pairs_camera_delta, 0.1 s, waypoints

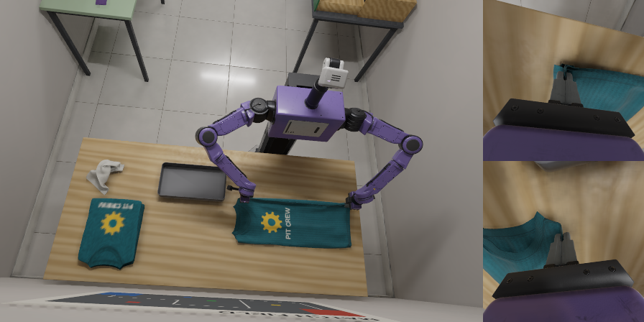R 10 214 1681, -9 37 92, 4 -92 38, 4. L 624 259 1727, -9 37 92, -4 92 -38, 4. Base. Camera 2479, 10 -37 -92

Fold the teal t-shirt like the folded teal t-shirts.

R: position x=-1 y=-25 z=+34 grip=-4 | L: position x=-1 y=-24 z=+34 rotation rx=+0.1 ry=+0.0 rz=+0.1 grip=-4 | base forward=+0 left=+0 turn_left=+0.0
